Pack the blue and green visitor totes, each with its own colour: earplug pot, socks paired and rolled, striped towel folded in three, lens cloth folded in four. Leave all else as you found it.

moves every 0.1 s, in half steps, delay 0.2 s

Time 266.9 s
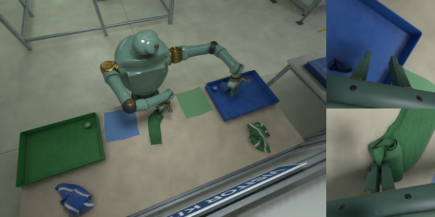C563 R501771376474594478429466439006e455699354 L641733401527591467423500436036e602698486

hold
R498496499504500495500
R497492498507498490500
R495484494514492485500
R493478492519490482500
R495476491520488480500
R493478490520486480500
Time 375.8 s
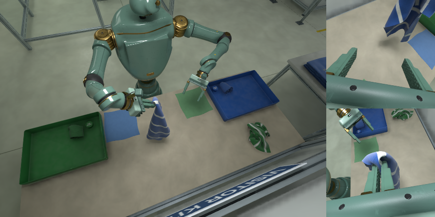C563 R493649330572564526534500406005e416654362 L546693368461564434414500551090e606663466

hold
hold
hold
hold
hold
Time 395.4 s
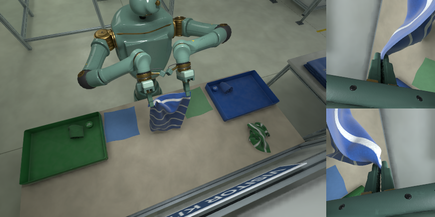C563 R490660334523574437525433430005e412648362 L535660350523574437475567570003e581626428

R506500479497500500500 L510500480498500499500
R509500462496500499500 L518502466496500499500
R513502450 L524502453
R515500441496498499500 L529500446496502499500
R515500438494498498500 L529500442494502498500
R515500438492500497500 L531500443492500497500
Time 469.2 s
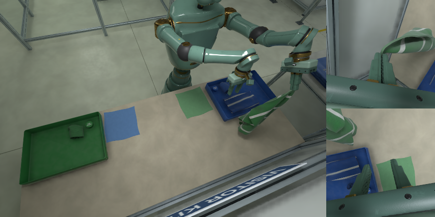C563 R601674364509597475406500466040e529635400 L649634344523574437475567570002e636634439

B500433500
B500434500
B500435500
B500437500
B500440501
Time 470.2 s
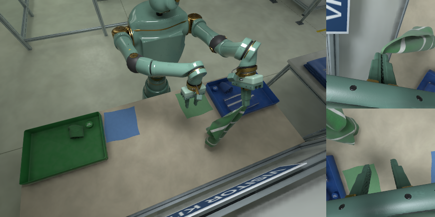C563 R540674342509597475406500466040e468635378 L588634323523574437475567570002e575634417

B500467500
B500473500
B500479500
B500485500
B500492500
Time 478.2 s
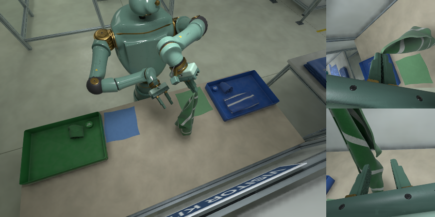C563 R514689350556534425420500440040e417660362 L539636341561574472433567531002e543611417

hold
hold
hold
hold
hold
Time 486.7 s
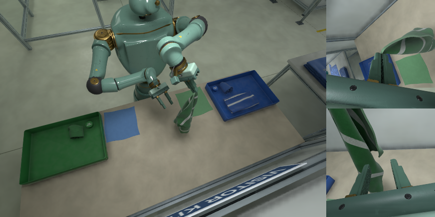C563 R514689350556534425420500440040e417660362 L539636341561574472433567531002e543611417

hold
hold
hold
hold
hold
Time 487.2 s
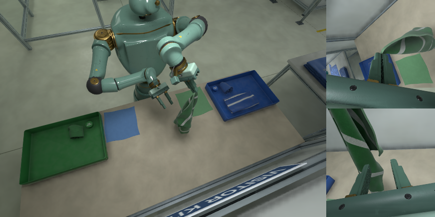C563 R514689350556534425420500440040e417660362 L539636341561574472433567531002e543611417

hold
hold
hold
hold
hold
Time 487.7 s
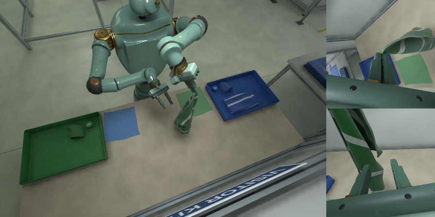C563 R514689350556534425420500440040e417660362 L539636341561574472433567531002e543611417

hold
hold
hold
hold
hold
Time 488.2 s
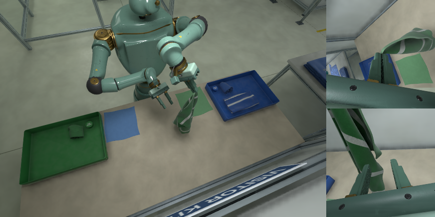C563 R514689350556534425420500440040e417660362 L539636341561574472433567531002e543611417

hold
hold
hold
hold
hold
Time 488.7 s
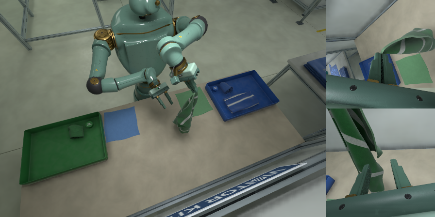C563 R514689350556534425420500440040e417660362 L539636341561574472433567531002e543611417

hold
hold
hold
R504502495498502499500
R509506489497504498497
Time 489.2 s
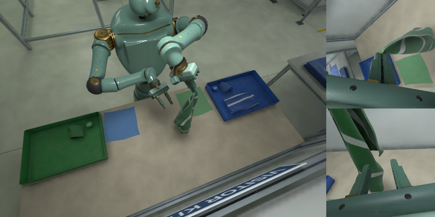C563 R514689350556534425420500440040e417660362 L539636341561574472433567531002e543611417

R517510481494508498507
R522512474491510495497e530512503
R523514470491510495500
R523514470492510494500
R522512471494510495500
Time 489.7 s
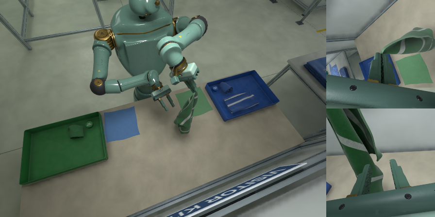C563 R517691346553530421417500444033e421662363 L539636341561574472433567531002e543610417

R518510473495508496500
R515506477
R513504480498500499503
R513504480e510490500
R511504479500500500495
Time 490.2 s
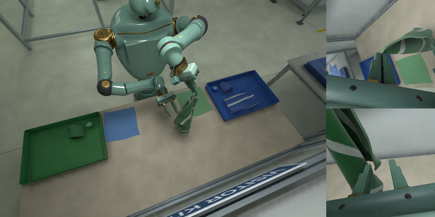C563 R522694338548525416413500450034e428666364 L539636341561574472433567531002e543610417

R511504479
R512506481
R512506481
R512504481
R509502485
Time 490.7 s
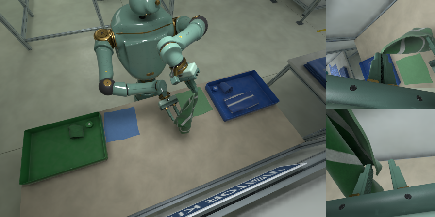C563 R526695333548524416413500450032e430665365 L539636341561574472433567531002e543610417

R507502490
R504500495
hold
hold
hold
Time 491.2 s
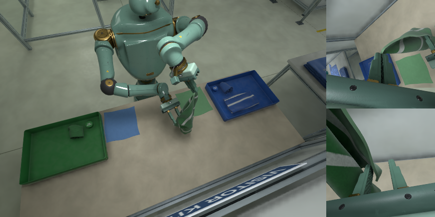C563 R528696329548524416413500450032e432665365 L539636341561574472433567531002e543610417

hold
hold
hold
hold
hold
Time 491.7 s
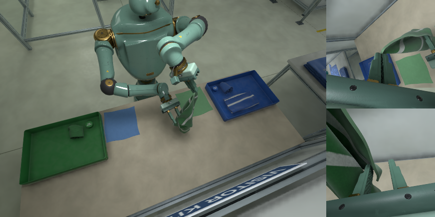C563 R528696329548524416413500450032e432665365 L539636341561574472433567531002e543610417

hold
hold
hold
hold
hold
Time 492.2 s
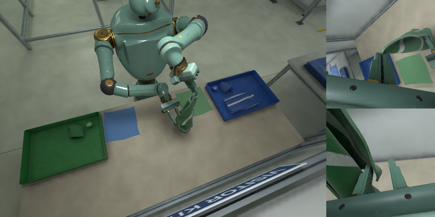C563 R528696329548524416413500450032e432665365 L539636341561574472433567531002e543610417

hold
hold
hold
hold
hold
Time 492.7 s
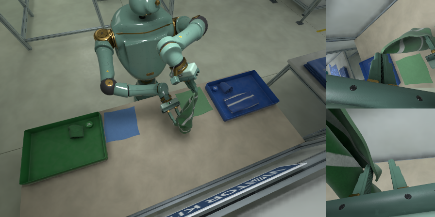C563 R528696329548524416413500450032e432665365 L539636341561574472433567531002e543610417

hold
hold
hold
hold
hold
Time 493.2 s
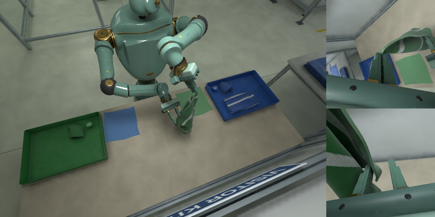C563 R528696329548524416413500450032e432665365 L539636341561574472433567531002e543610417

hold
hold
hold
hold
hold
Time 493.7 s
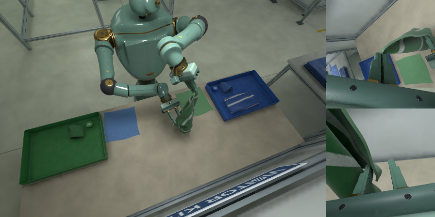C563 R528696329548524416413500450032e432665365 L539636341561574472433567531002e543610417

R502500501500500500492
R503500500500500500484
R504498501
R504498501500500500493e503492500
R504498501
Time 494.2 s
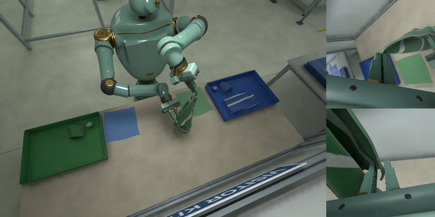C563 R528696329548524416413500450016e433665365 L539636341561574472433567531002e543610417

R504498501500500500495
hold
R502498501
R502498501
hold
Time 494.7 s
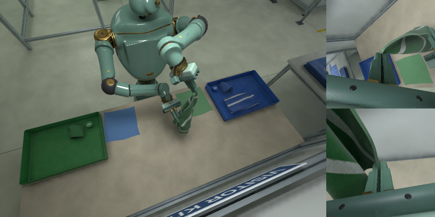C563 R529696329548525416413500450003e434664365 L539636341561574472433567531002e543610417

hold
hold
hold
hold
hold
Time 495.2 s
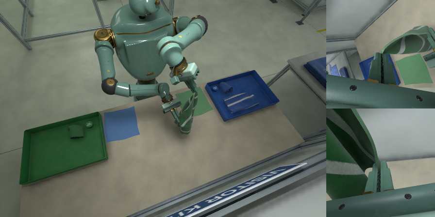C563 R530696329548525416413500450003e434664365 L539636341561574472433567531002e543610417

hold
hold
hold
hold
hold
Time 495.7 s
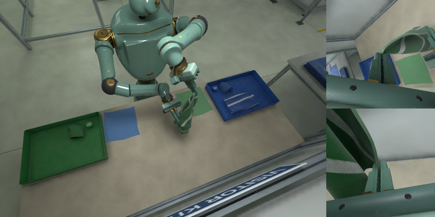C563 R530696329548525416413500450003e434664365 L539636341561574472433567531002e543610417

hold
hold
hold
hold
hold
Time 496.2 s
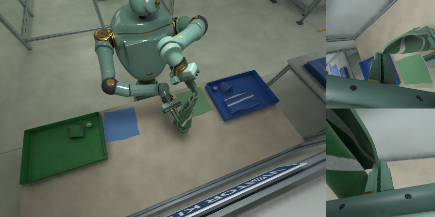C563 R530696329548525416413500450003e434664365 L539636341561574472433567531002e543610417

hold
hold
hold
hold
hold
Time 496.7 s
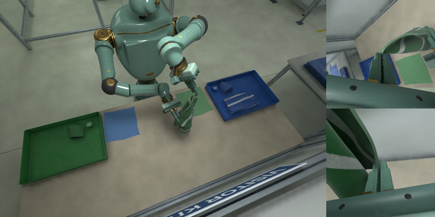C563 R530696329548525416413500450003e434664365 L539636341561574472433567531002e543610417

hold
hold
hold
hold
hold
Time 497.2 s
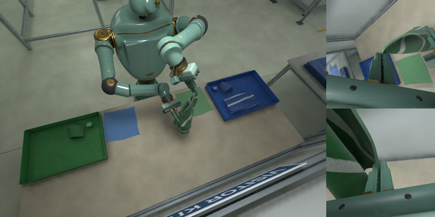C563 R530696329548525416413500450003e434664365 L539636341561574472433567531002e543610417

hold
hold
hold
R494494498498498503500 L502500501500502500500
R488488496497496508500 L503500500500504500500
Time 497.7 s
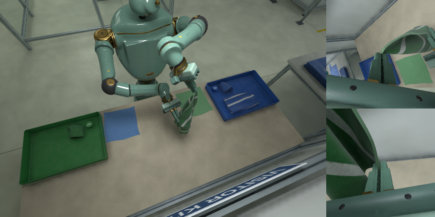C563 R530696329548525416413500450003e434664365 L539636341561574472433567531002e543610417

R479480491497494513500 L507500498498508499500
R473476486498492519500 L510500497498510499500
R469472484497492523500e469448491 L510500497498512499500
R467472484497490523500e465446493 L511500496498512499500
R467472484497490523500e465450496 L511502496498512499500
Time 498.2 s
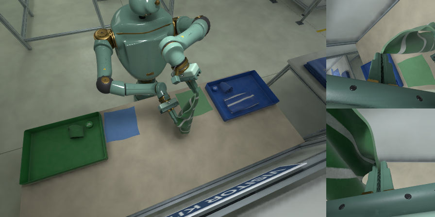C563 R525692326550528418416490446003e429659364 L541636340559574468435568535002e547611418

R467470484496490522500e468452498 L512500497497512500500
R467472484496492522500 L510500497498512499500
R467472484497490523500 L510500497498512499500
R468472483497490523500 L511502496498512499500
R468470483497490523500 L511502496498512499500
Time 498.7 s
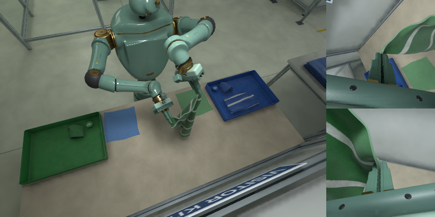C563 R516685322550535421425472440003e421646363 L543637339556573460440569542002e553612419

R472470484496490525500 L510504493498512499500
R473468482495490526500 L511506489497514498500
R477468477495490526500e490450513 L511508483497516498500
R478468476496488528500 L513510480498516499500
R481466475496488528500 L511510479498516499500
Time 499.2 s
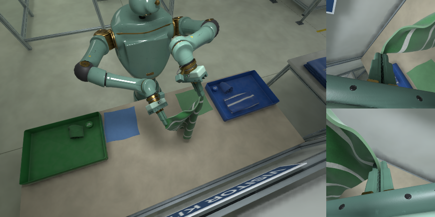C563 R509678317549543424439454435003e413635364 L546638337552571453446570547002e559615420

R480466477496488528500 L511510479497516498500
R478466476494488528500 L509512479497516498500
R478466476494488528500 L509512479498514499500
R481466475495488529500 L510512480498514499500
R484466475496488528500 L511512479497516498500
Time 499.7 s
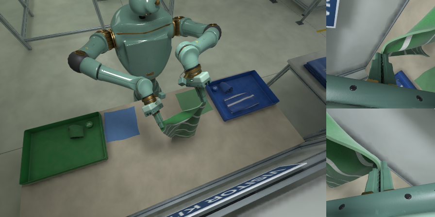C563 R504669310545551427460439432003e411624368 L549641331545570445454571553002e564621419

R488472473495488529500 L512516474497518498500
R492476471494488531500e520480510 L512518469498518499500
R496480469494486531500e528486506 L510522465498516499500
R498482466494486531500 L511524463497516498500
R498484463496488532500 L511524463497518498500
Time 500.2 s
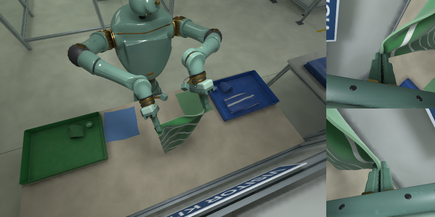C563 R500662303538559429484428432003e414617371 L552646323538569438463572558002e567627418

R500482464496488532500 L512524464497518498500
R500482467494486531500 L512524464497518498500
R499484469494486528500 L511522466496516499500
R498488476495490524500 L508516473497512500500
R498488483497494518500 L503512482498510499500
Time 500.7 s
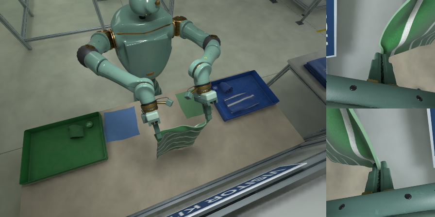C563 R500658293529566430513425435003e422618371 L555652314529568432474574562002e567633416

R499494492498496509500 L500506493
hold
L499498502
hold
hold
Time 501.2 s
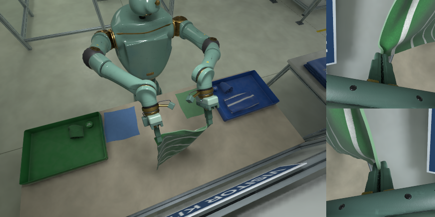C563 R500657290525567430523426437003e427620370 L556655310525567430477574563002e567636414

hold
R500496503
hold
hold
R499498502
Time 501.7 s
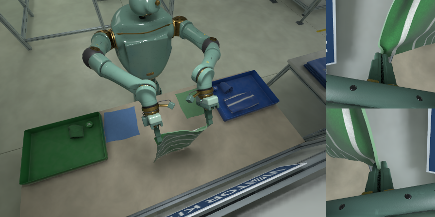C563 R500656290526567430523426437003e427620370 L556655310526567430477574563002e567636414

hold
hold
hold
R499508504 L499508504
R498520506 L498518506
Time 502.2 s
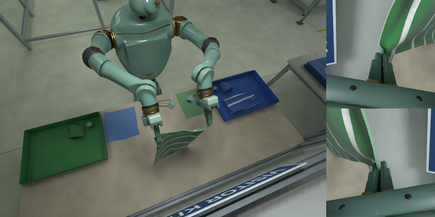C563 R500656290526567430523426437003e427620370 L556655310526567430477574563002e567636414

R495536509502500501500 L498534509503500500500
R494546511503500502500e491504498 L496544512504500501500
R493554515503500502500 L496552515504500501500
R493554520503500502500 L495552519504502501500
R489552527506500502500 L492550527506500502500
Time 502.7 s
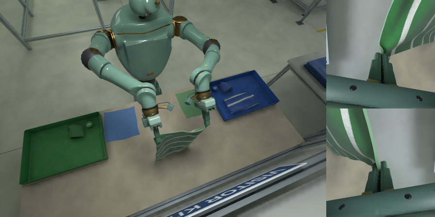C563 R499665291525568431523427436003e426621370 L555663312525568431477573564002e569639415

R486546535508500503500 L488544536508500503500
R483542545508500503500 L483540545509500502500
R482538549509500505500 L481540551510500503500
R480538553510498503500 L483538552510500503500e524500518
R480538553510498503500e479488504 L483538552510500503500
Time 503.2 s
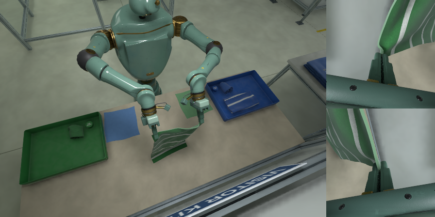C563 R496677300523572435524430432003e421622369 L552675320524572435476569568002e575644418

R480538553509500505500e486488505 L481538551510500503500
R480540553511500506500e481504498 L481540554510500503500
R483540552509500505500e475516493 L481540554509502505500
R483540552510500503500e476514495 L480540553509500505500
R481538551510500503500e485510496 L480538553510500503500
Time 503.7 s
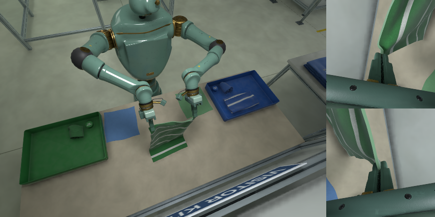C563 R491688313521578441527437427003e416620369 L548685334522577441474563573002e581646423

R480538553509500505500e486504499 L481538551510500503500
R480540553509500505500e490502500 L483538552510500503500
R481538551509500505500 L483540552510500503500
R483540552510500503500 L481540554510500503500
R481540554510500503500 L480538553510500503500
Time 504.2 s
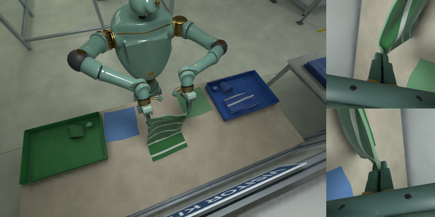C563 R486698327519583447528444422003e411623368 L543696347519582447472557578002e585648426

R480540553510500503500 L481538551510500503500
R480538553509500505500 L481538551510500503500
R481538551511500506500e489524491 L483538552510500503500
R483538552511500506500e490530490 L481540554510500503500
R481538551510500503500 L480540553509500505500
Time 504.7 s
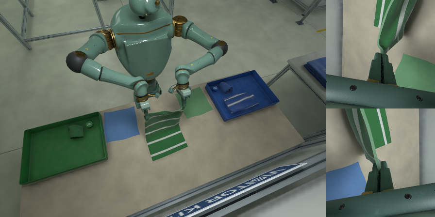C563 R481708340517587454530451418003e409624368 L538706360517587454470549582002e587651428

R480540553509500502500 L480540553512500504500
R481538554510500503500 L483538552510500503500
R481538554509500505500 L483538552510500503500
R481538551509500505500 L483538552509500505500
R480538553510500503500 L480538553510500503500
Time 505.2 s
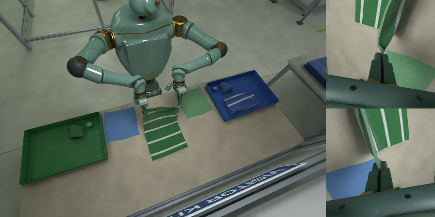C563 R476718353514591461531459414003e407630366 L533716374514591461469542586002e588654430

R481534554512500504500 L480532553512500504500
R480528555514500505500 L480528555514500505500
R479520557516500505500 L480520555515500507500
R479512557518500506500 L479512557518500506500
R479508557520500507500 L479508557521500506500
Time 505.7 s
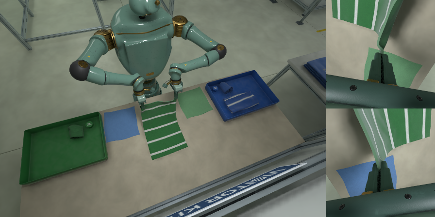C563 R471727367511595470532468411003e409634365 L528725388510595470468532589002e589658431

R481508558521500509500 L479506557521500506500
R481508558521500509500 L479506557520500507500
R481506558520500507500 L479506557520500507500
R479506557520500507500 L479508557520500507500
R481506554518500506500 L479506554520500507500
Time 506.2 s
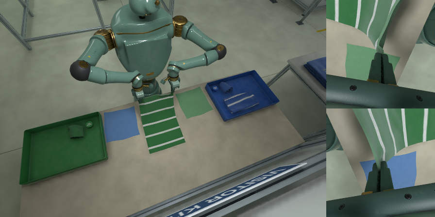C563 R466730382504599487534486407003e409635365 L523727402505599486466515593002e589658430

R484504543516500505500 L484504543516500505500
R490502530512500504500 L490502530512500504500
R495502516 L495502516
L498500506
R499500502
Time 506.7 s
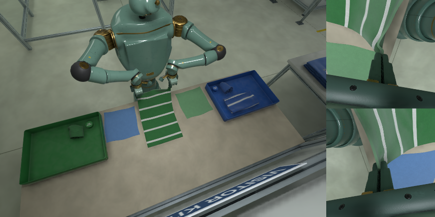C563 R462731393500600500534500406003e409636364 L519729413500600500466500594002e588659430

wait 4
R499500502
hold
hold
R500500500
hold
R500504500 L499504502
R499518502e502516497 L500518500e499504492
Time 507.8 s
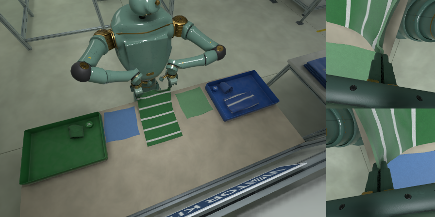C563 R462731393500600500534500406003e409636364 L519729414500600500466500594002e588659430

R499536502e505532494 L500536500e498508483
R500548500e507544490 L500548500502500501500e496516479
R501550498e509546489 L498550499e496520479
R500544500e507540490 L499544502e495518481
R499532502e506528492 L499530502e493508482
